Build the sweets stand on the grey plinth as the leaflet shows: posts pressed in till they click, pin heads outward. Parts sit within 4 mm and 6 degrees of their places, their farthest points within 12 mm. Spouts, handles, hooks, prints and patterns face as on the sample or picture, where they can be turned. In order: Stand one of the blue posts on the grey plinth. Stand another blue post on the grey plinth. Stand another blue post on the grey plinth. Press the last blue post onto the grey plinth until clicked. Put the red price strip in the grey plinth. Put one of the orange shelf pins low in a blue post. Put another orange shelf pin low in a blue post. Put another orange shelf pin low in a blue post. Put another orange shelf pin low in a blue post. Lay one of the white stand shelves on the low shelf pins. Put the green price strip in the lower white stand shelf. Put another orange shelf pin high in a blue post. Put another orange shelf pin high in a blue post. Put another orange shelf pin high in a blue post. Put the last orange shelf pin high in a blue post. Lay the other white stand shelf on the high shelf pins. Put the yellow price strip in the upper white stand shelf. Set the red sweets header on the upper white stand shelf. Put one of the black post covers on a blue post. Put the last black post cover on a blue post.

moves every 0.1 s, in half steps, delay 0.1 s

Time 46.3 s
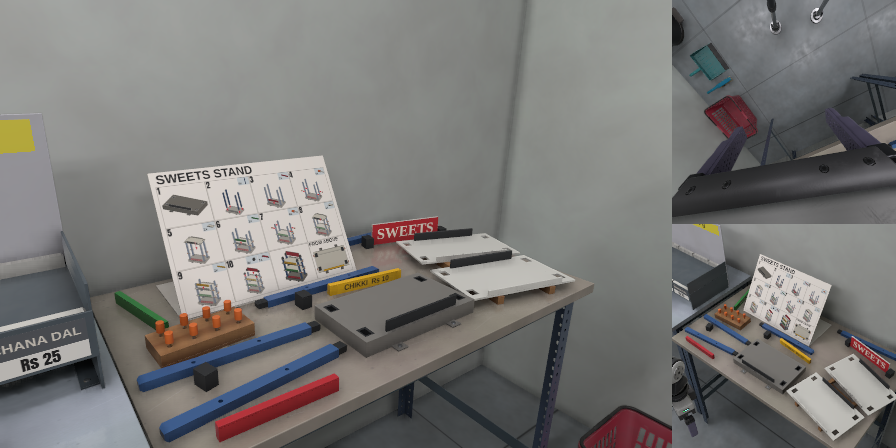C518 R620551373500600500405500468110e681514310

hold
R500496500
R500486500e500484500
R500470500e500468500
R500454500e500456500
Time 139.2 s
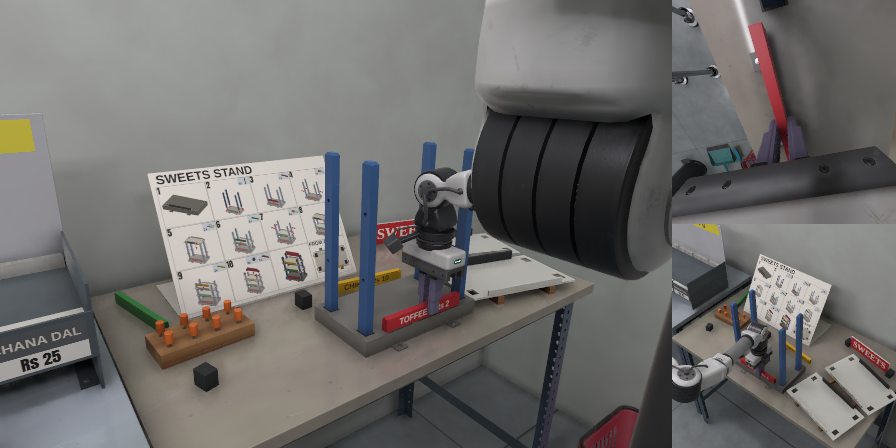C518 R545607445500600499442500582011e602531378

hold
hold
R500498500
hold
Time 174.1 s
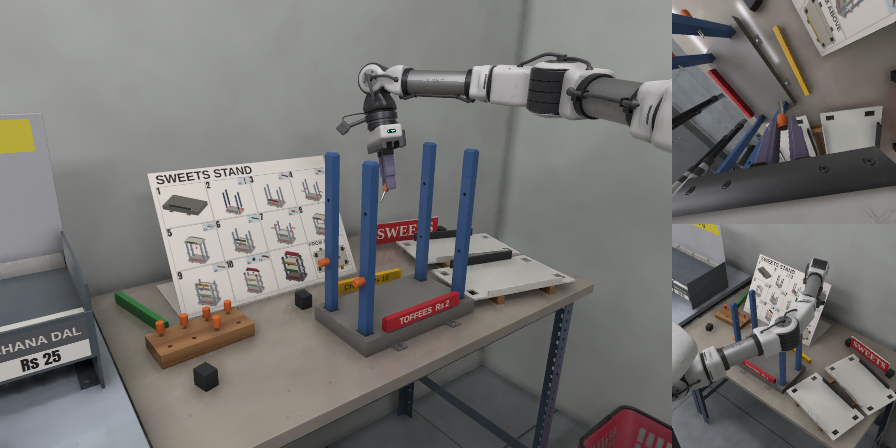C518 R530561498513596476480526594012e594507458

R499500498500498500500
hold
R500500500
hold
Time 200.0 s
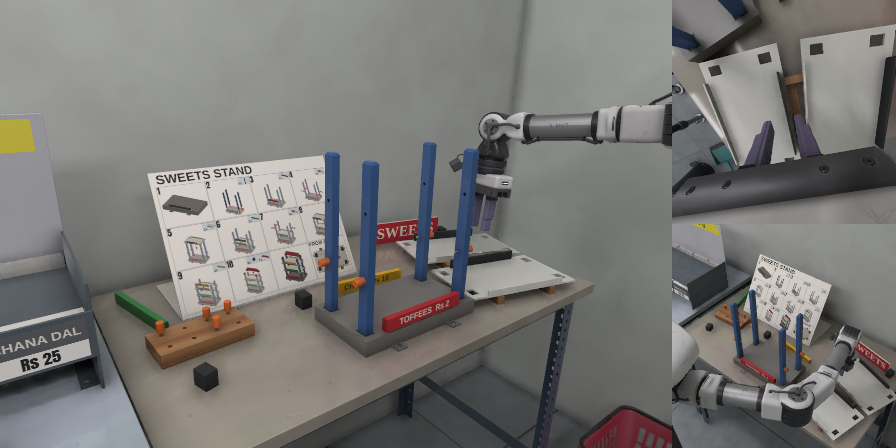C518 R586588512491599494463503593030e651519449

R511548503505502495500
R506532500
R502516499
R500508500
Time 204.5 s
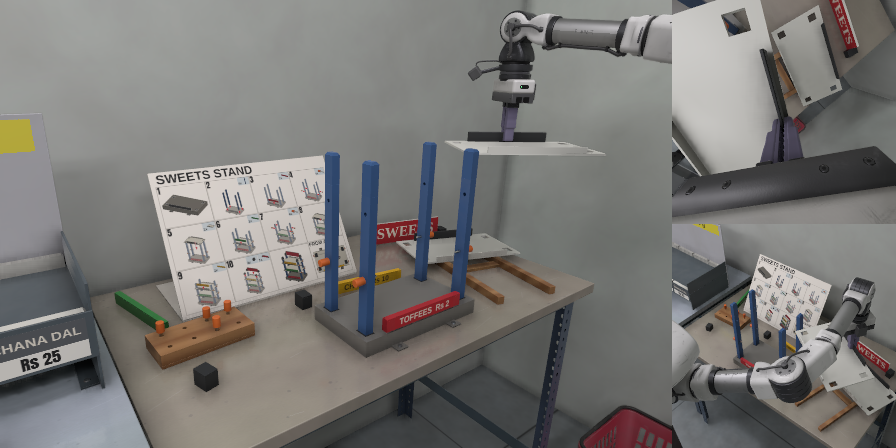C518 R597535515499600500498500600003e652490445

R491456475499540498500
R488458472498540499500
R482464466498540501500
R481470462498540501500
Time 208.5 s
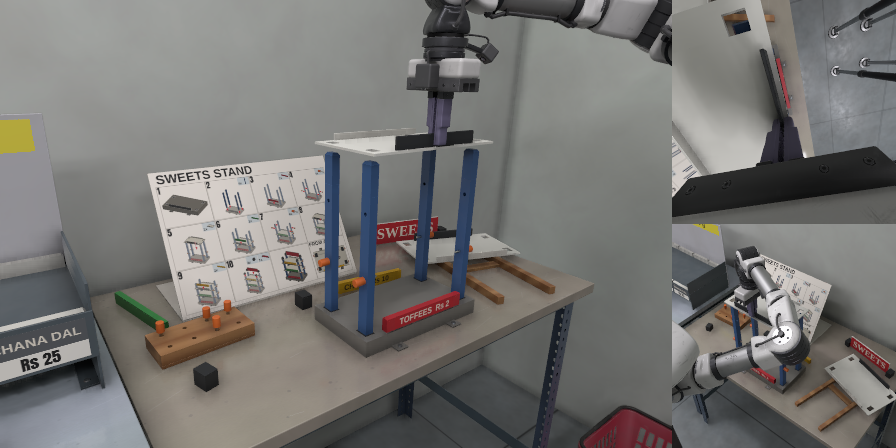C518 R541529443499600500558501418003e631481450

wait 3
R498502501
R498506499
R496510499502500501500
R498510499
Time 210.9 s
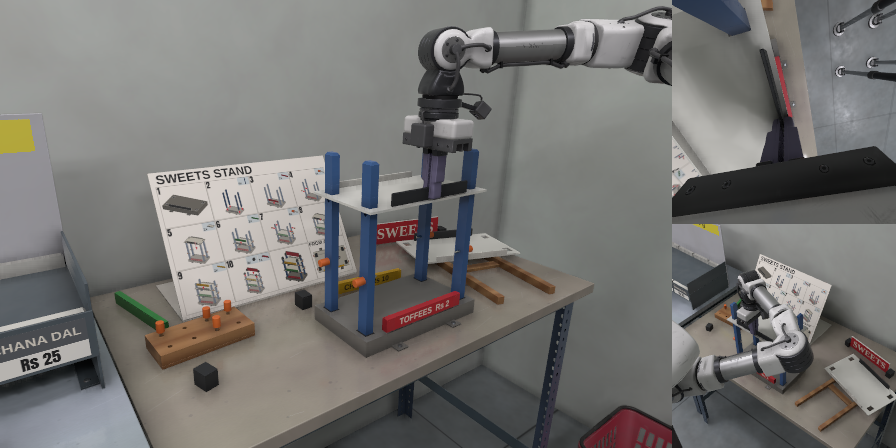C518 R541554443499600500558501418003e631490453

R502588499
R500574500
R500562500
R500546500
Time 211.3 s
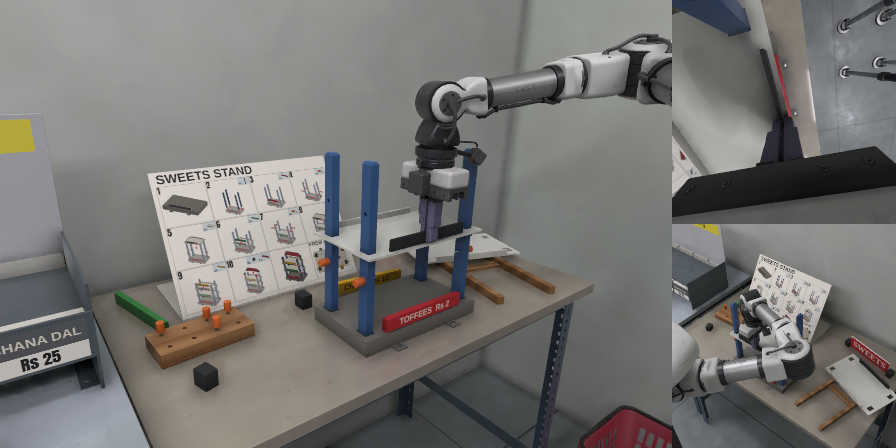C518 R541572443499600500558501418003e629499456

R502534501
R500520500
R500512500
R500506500
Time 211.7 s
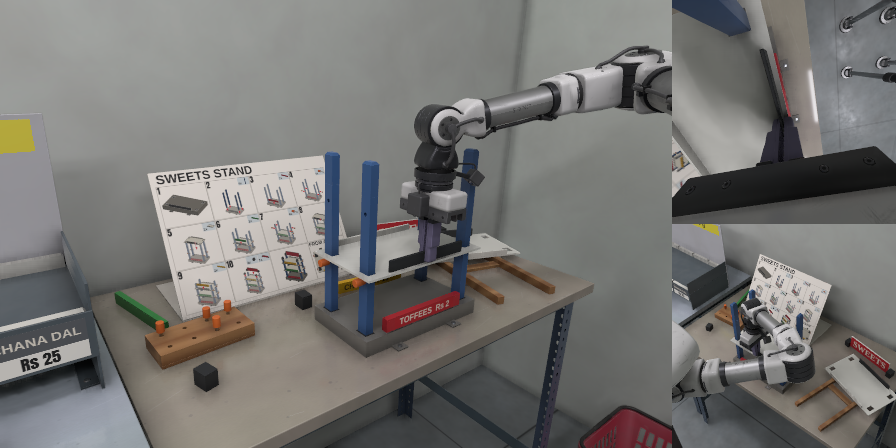C518 R541580443498600501558501418003e629503456

hold
hold
R500500500500500500500
hold
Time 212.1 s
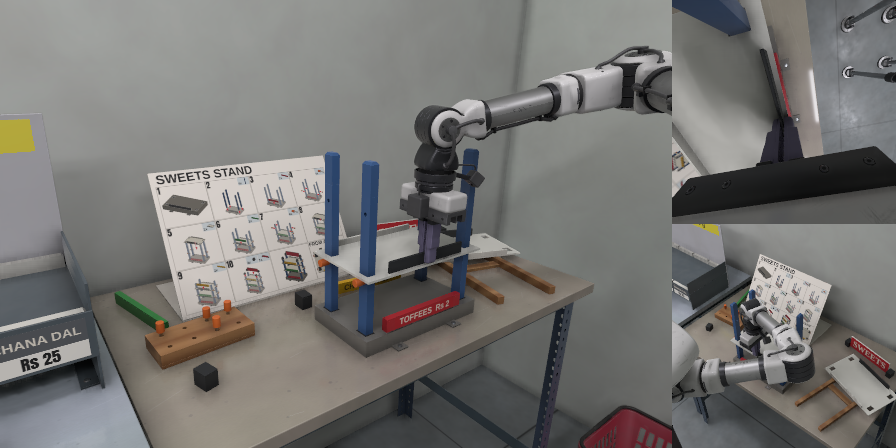C518 R541580443498600501558502418003e629503456

hold
hold
R500500500500500500519
hold
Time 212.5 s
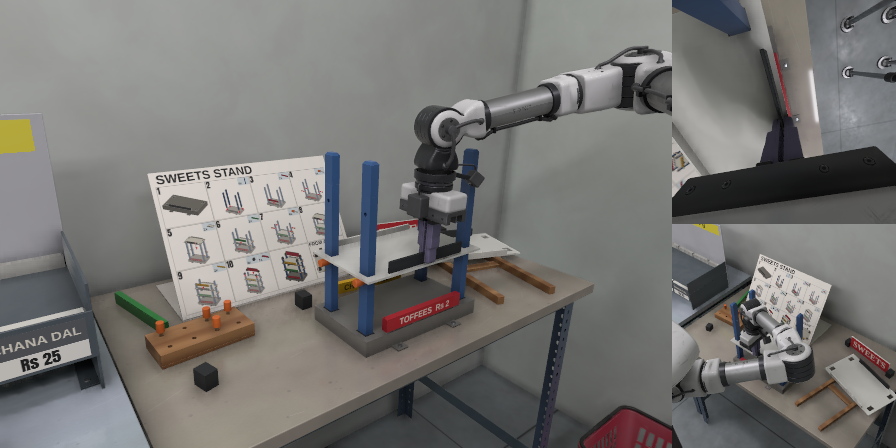C518 R541580443498600501558502418003e629503456

hold
hold
hold
hold
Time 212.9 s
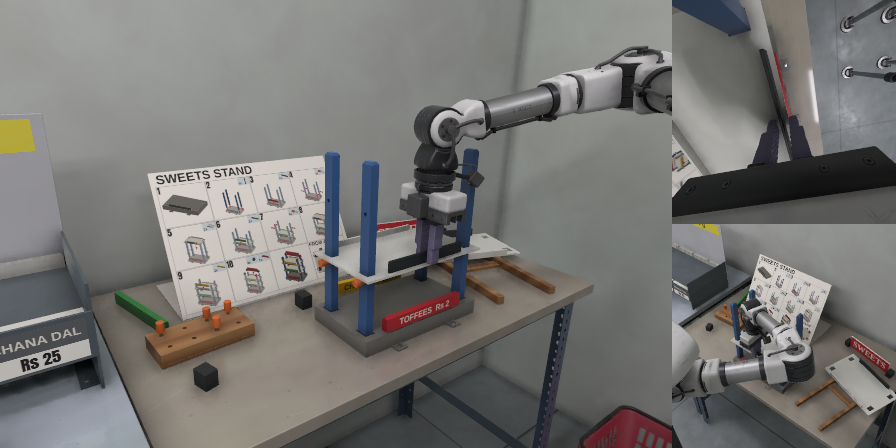C518 R541580443498600501558502418022e629503457

hold
R500490500
R500470500499500498514
R489446505
R471428514
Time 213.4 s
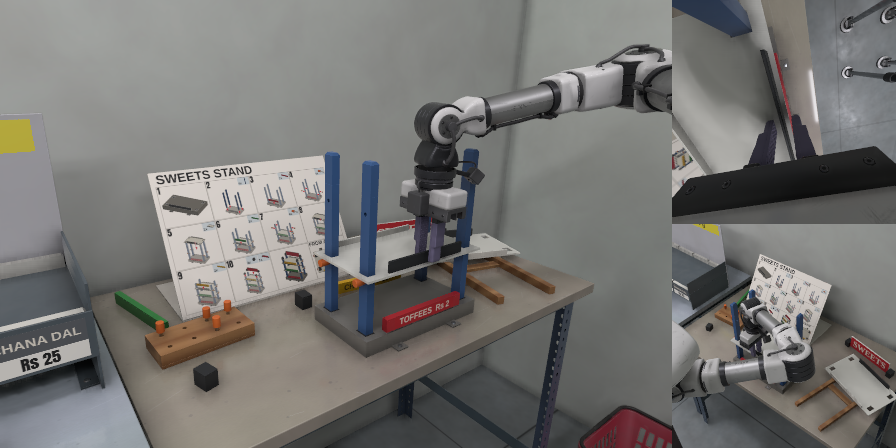C518 R541578443499600501558502418022e629502456

R451418524500498500500
R438414532500494500500
R434418539500484500500
R437426542500470500500
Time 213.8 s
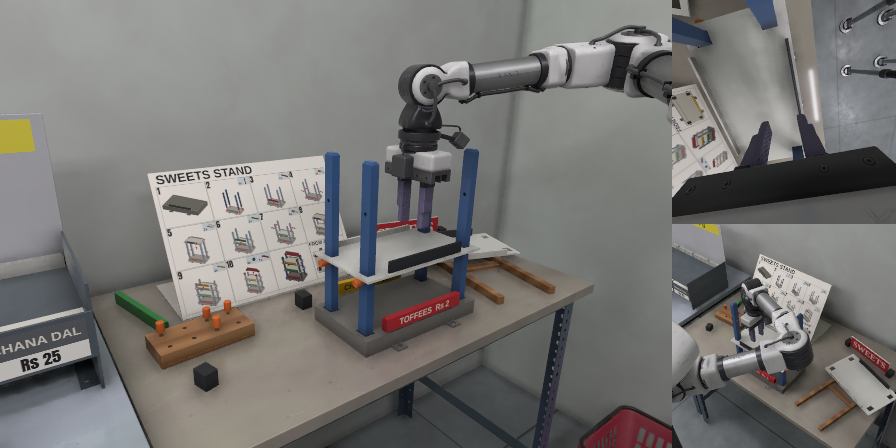C518 R532562448499600501559501419036e622494456

R440438546500462500500
R445446549500460500500
R447454554500460500500
R448460558500458500500
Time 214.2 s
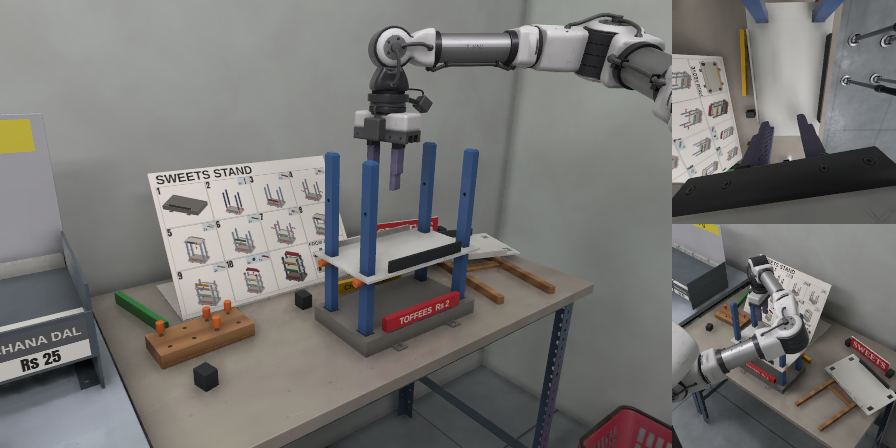C518 R522550456499600500574501433036e611491456

R449468562502458499500
R452474565502458501500
R453482569502460501500
R453490571500460500500
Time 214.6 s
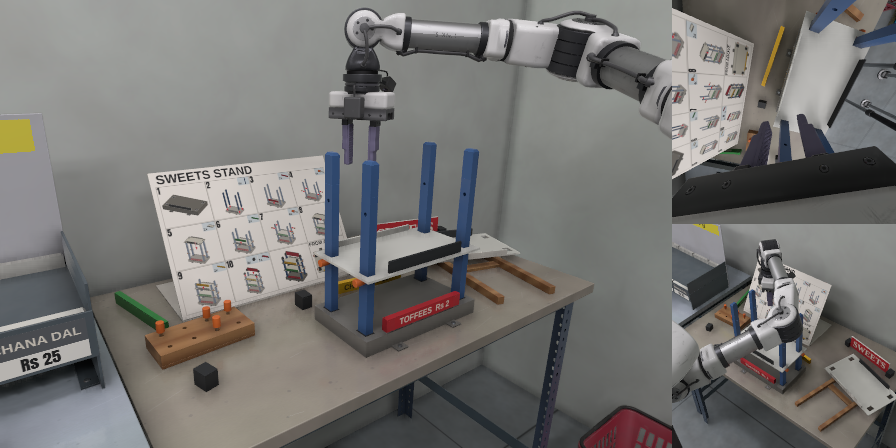C518 R510541469499600500592501460036e599491456

R451504572500460500500
R453518569502458499500
R458540559502458501500
R465560545502458501500
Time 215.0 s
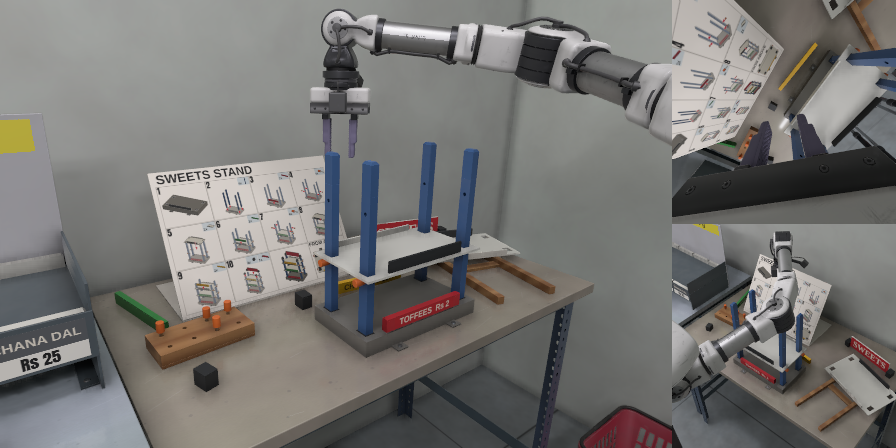C518 R501541484500600499599500487036e585494454

R475570530502462499500
R485568513502466499500
R492554502501474502500
R498540499501482502500
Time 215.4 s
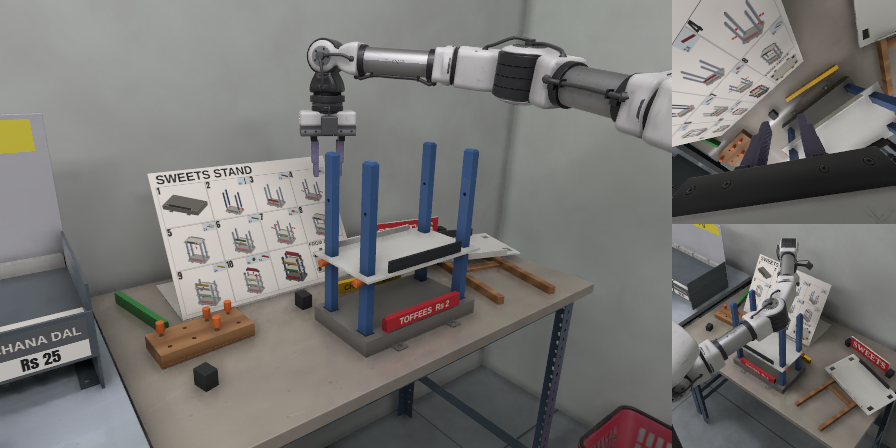C518 R496554490500600500599500514036e577502452

R498522501500490500500
hold
hold
hold
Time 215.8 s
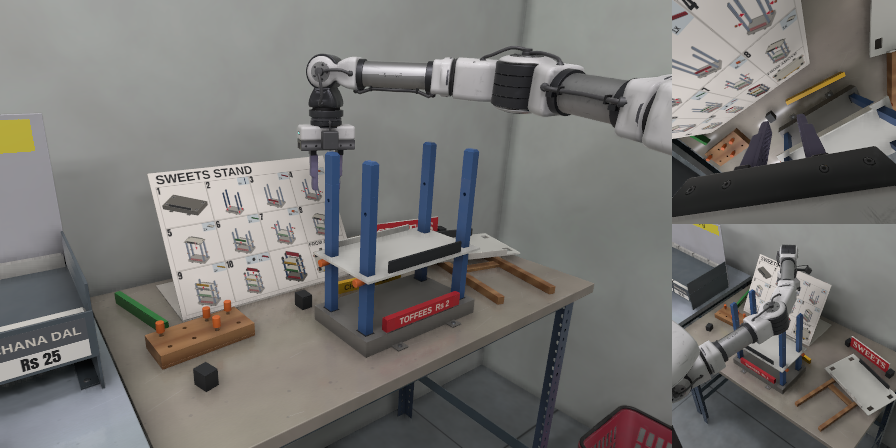C518 R495559490500600500597500523036e577504453

hold
B500503500
B501507500
R499500498 B501512500
B502517500
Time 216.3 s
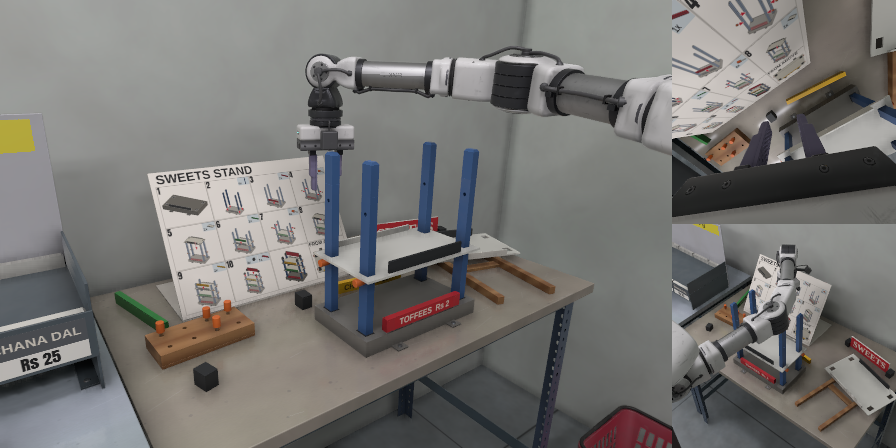C518 R494559490500600500597500523036e576504452

B503522500
R500500500 B503526500
B503530500
B504534500
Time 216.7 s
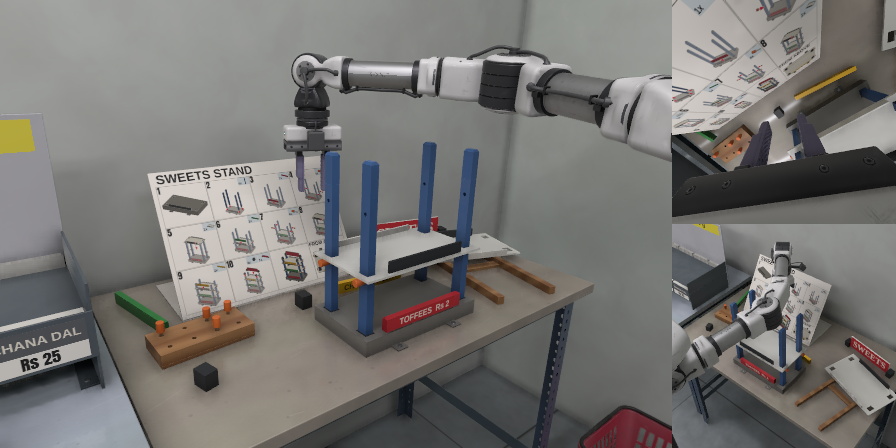C518 R487559486500600500597500523036e569504448

B505538500
B505540500
B505542500
B505544500
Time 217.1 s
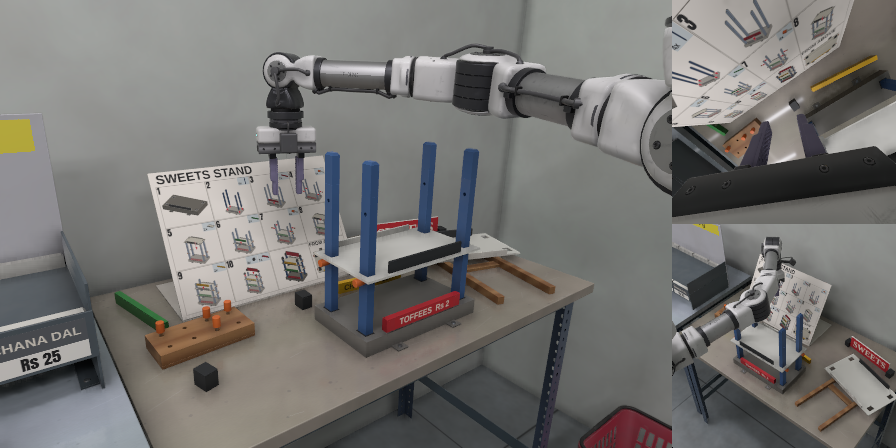C518 R474559478500600500597500523036e556504441

B505546500
B505547500
B505547500
B505546500
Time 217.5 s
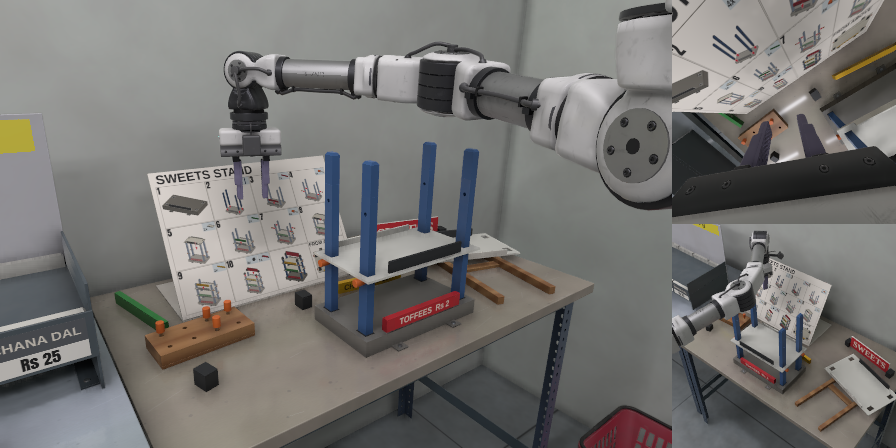C518 R458559469500600500597500523036e540504432

B505545500
B505544500
B505543500
B505541500
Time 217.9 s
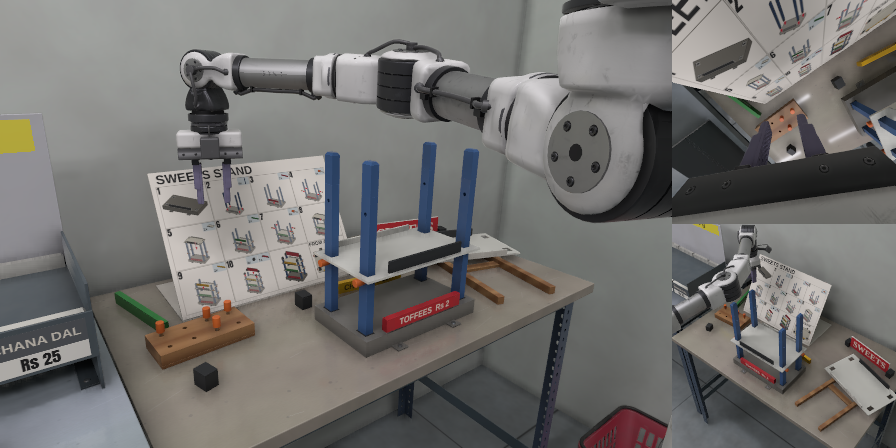C518 R442559460500600500597500523036e524504423

B505538500
B504534500
B503530500
B503526500
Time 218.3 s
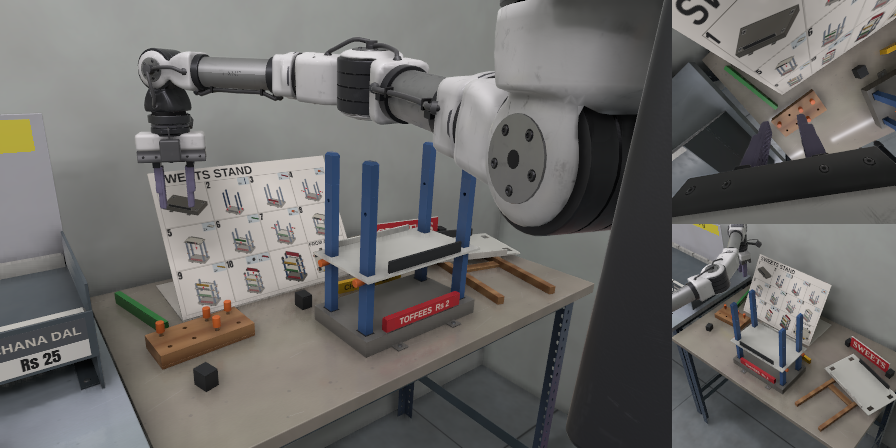C518 R428559452500600500597500523036e510504415

B502522500
B502517500
B501512500
B501507500
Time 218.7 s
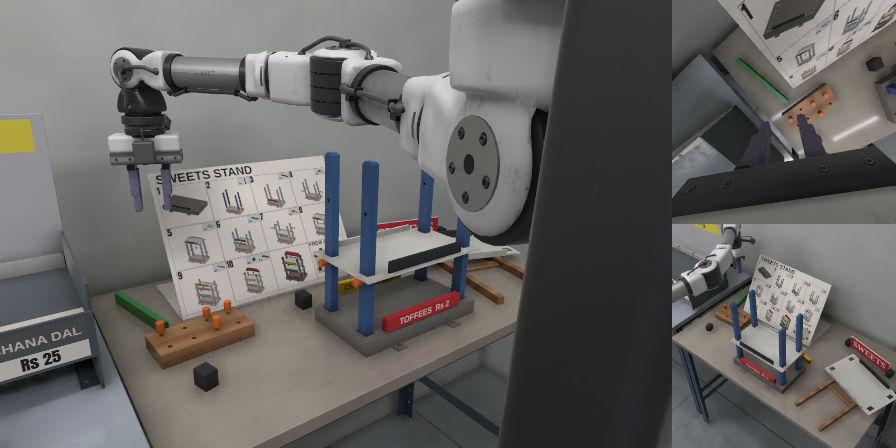C518 R420559448500600500597500523036e502504411

hold
hold
hold
hold
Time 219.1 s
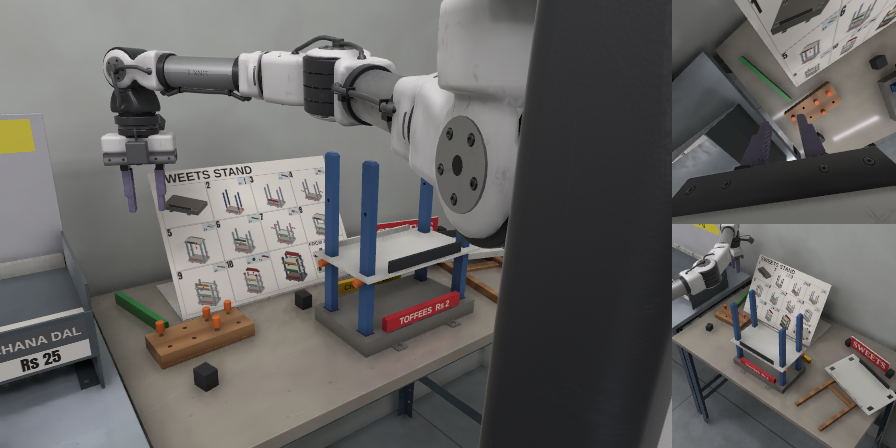C518 R418559447500600500597500523036e500504410

hold
R499514498500494500500
R499528496500486500500
R497548497500478500500
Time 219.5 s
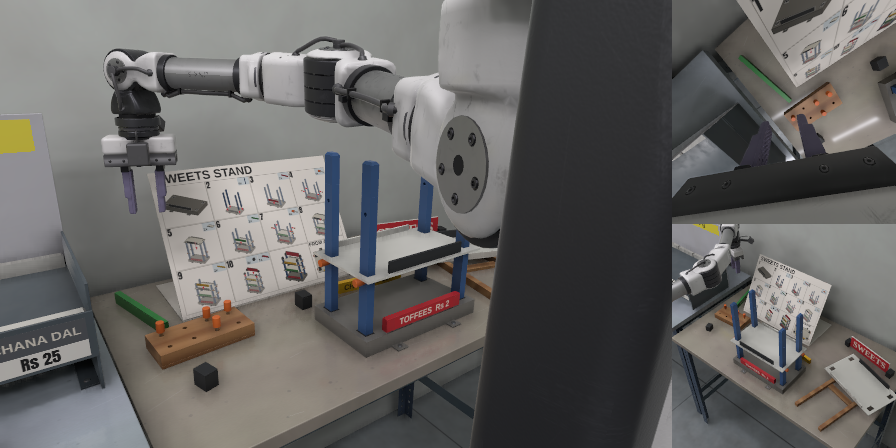C518 R418561447500600500597500526036e500505410

R496558495500472500500
R496568493500466500500
R498572492500464500500
R498576492500464500500
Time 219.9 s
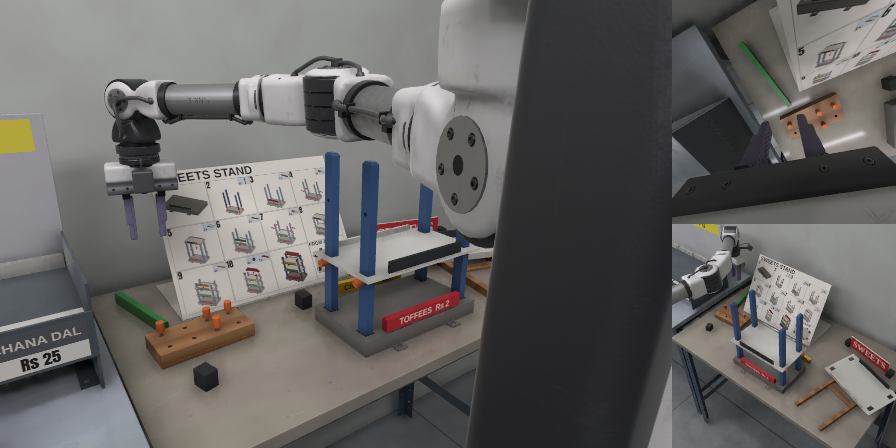C518 R418573446500600500589500545036e500510410

R500578494500464500500
R500580494501462502500
R499582496501464502500
R499578496500472500500
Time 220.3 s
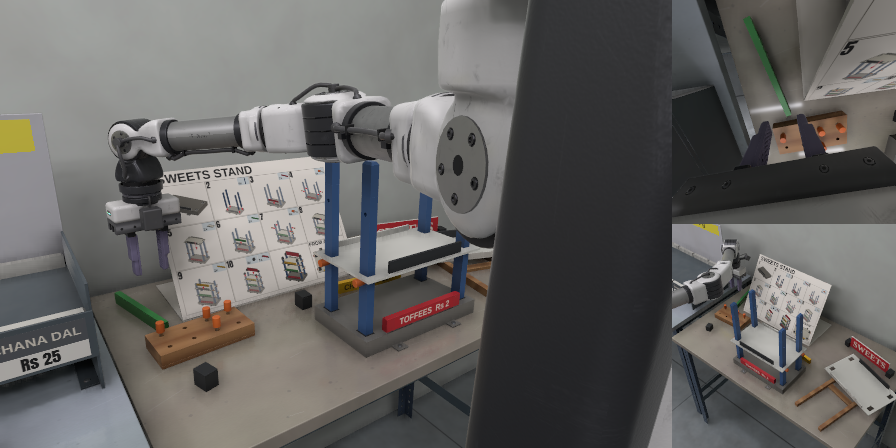C518 R417589444500600500575500567036e500518410

R499570496500482500500
R499552498502490499500
R500532500
R500516500500498500500
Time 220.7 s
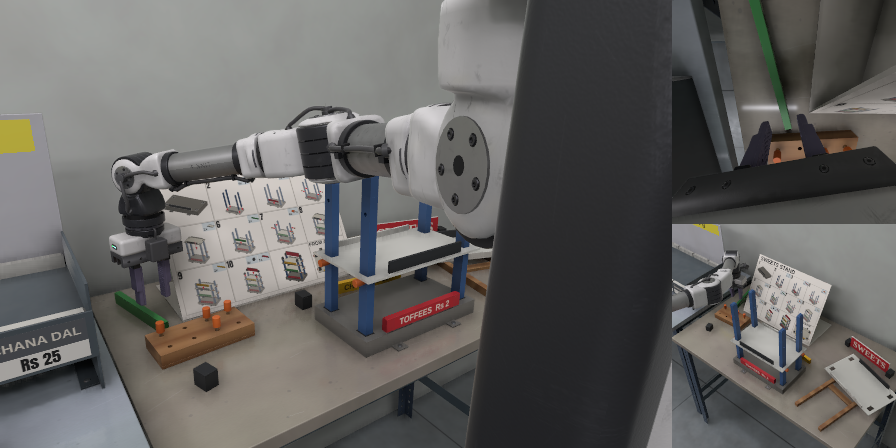C518 R417601444500600500566500575036e499525409

R500508500
hold
hold
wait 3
R501512502
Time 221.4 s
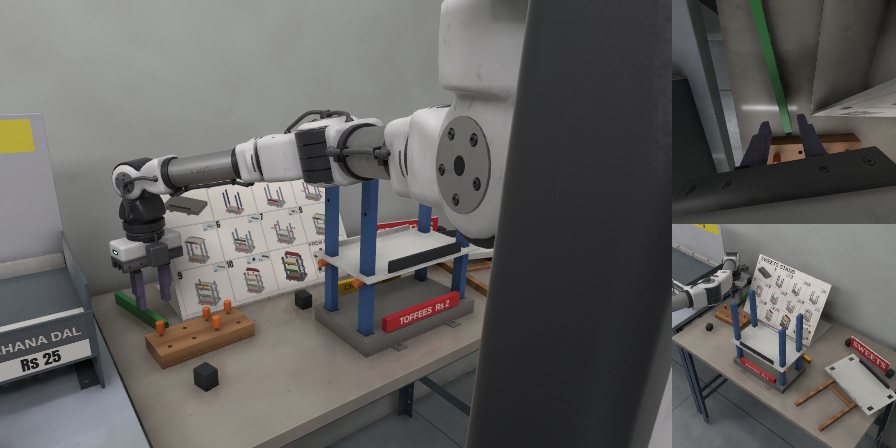C518 R417603444500600500566500575036e498527409

R501526502501502502500
R501538502
R501538502
R500534500
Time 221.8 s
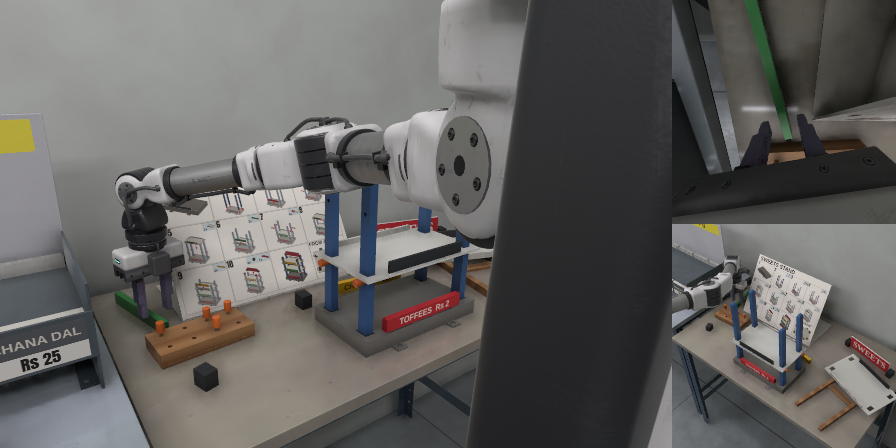C518 R417608444499600500566500575036e498529409

R498526501
R498518501
R500512500
R500506500
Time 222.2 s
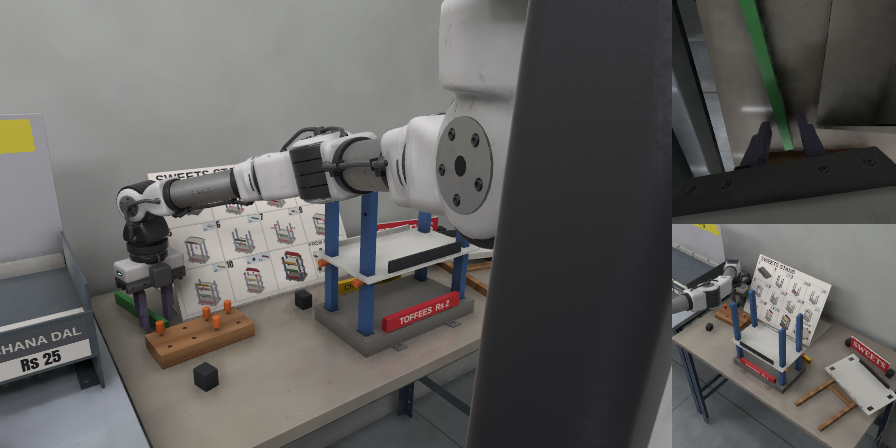C518 R417614444500600500566500575036e497532407

hold
hold
R500500500500500500464
hold
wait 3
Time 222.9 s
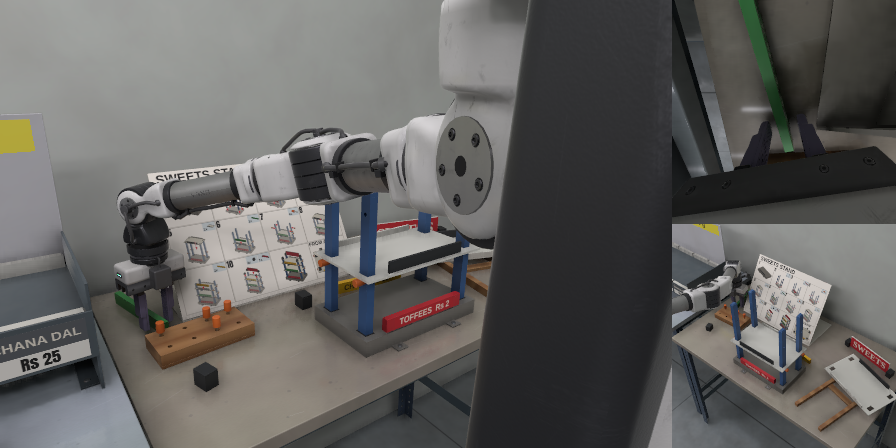C518 R417614444500600500566500575036e496532407

hold
hold
hold
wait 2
R500480500
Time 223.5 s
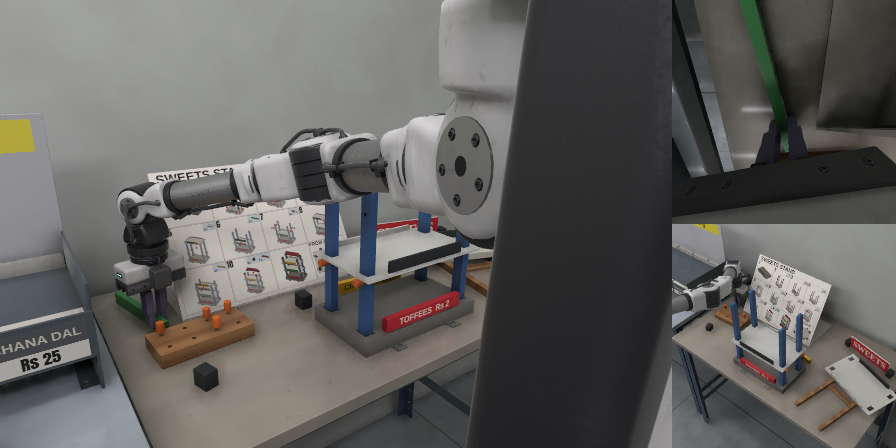C518 R417614444499600500566500575011e496532407

R500456500
R500426500
R502410499
R502394499
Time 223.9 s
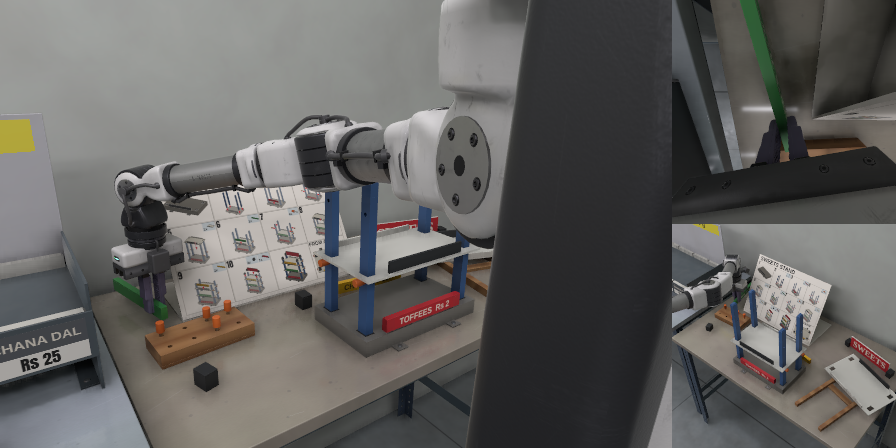C518 R417604444499600500566500575011e498528409

R502388499
R500384500
R502384501
R504384501
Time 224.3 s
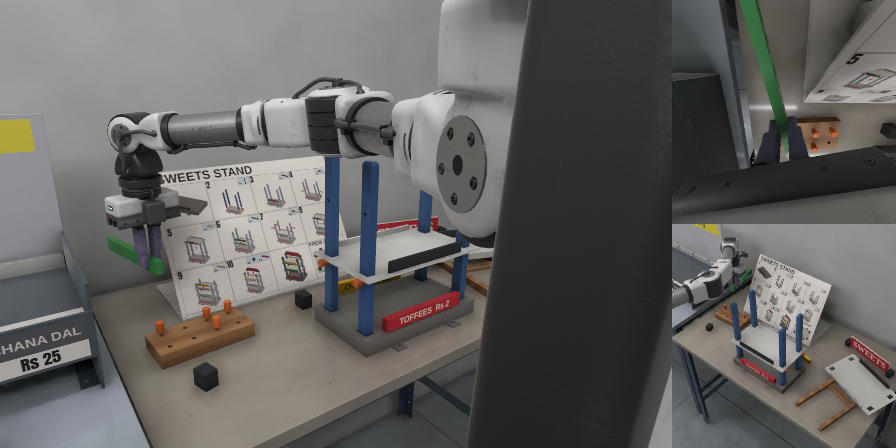C518 R418581444499600500566500575011e501517411

R506384500
R508384500
R511384501
R513384503
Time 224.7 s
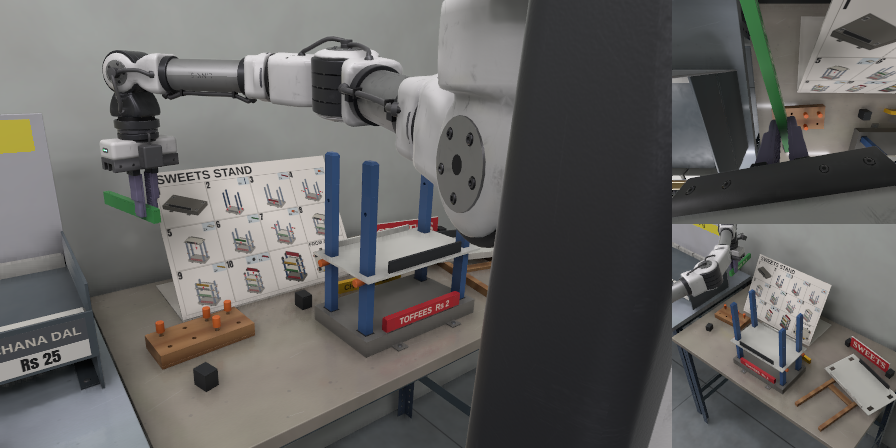C518 R419558444499600500566500575011e503505411

R516384504
R522386504
R531390506
R546398508
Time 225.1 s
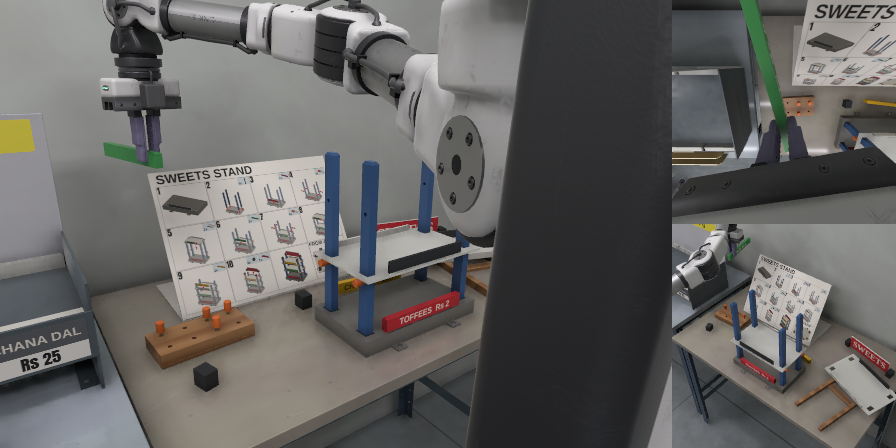C518 R422537445499600500566501575011e504493409

R563410511
R585436514
R601464520
R610490523
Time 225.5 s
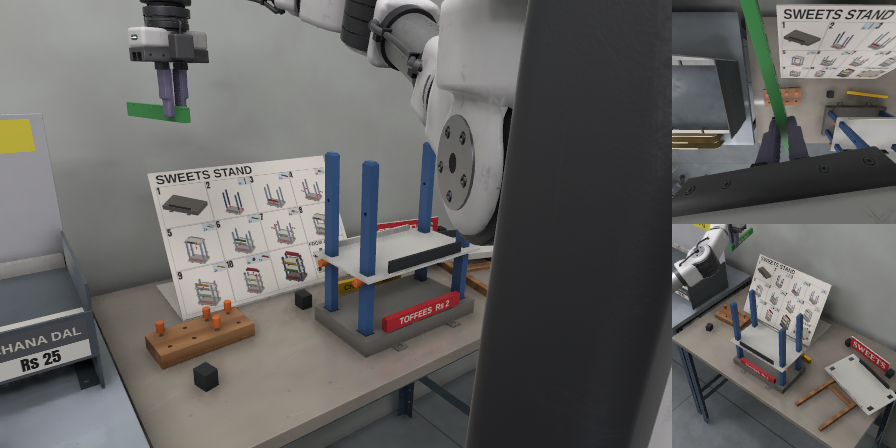C518 R437518447499600500566500575011e513484409

R614502522
R614506522499500498500e604510506
R614506520
R614508520499504498500
